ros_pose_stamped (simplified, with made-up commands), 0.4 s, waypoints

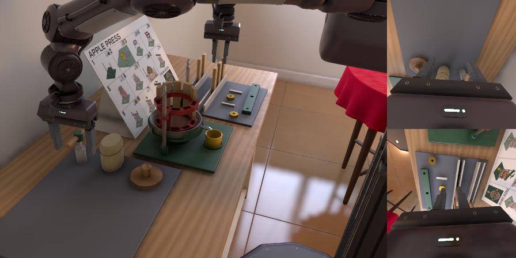R 458 -274 194, 0 0 -100, 97 25 0, 24. L 601 300 154, 0 0 -100, 99 17 0, 74. Base. Camera 99 827 663, 31 -78 -55, -92 -40 5
right_pose: {position: {x: 0.4583, y: -0.2740, z: 0.1942}, orientation: {x: -0.612, y: -0.791, z: -0.002, w: 0.001}}
right_gripper: {position: 0.0242}
left_pose: {position: {x: 0.6014, y: 0.2998, z: 0.1538}, orientation: {x: 0.646, y: 0.764, z: 0.001, w: 0.001}}
left_gripper: {position: 0.0736}
base: {forward: 0.0000, left: 0.0000, turn_left: 0.000}

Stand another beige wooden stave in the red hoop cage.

right_pose: {position: {x: 0.4964, y: -0.3507, z: 0.1529}, orientation: {x: -0.684, y: -0.730, z: 0.001, w: -0.001}}
left_pose: {position: {x: 0.6017, y: 0.2994, z: 0.1536}, orientation: {x: 0.646, y: 0.764, z: 0.001, w: 0.001}}
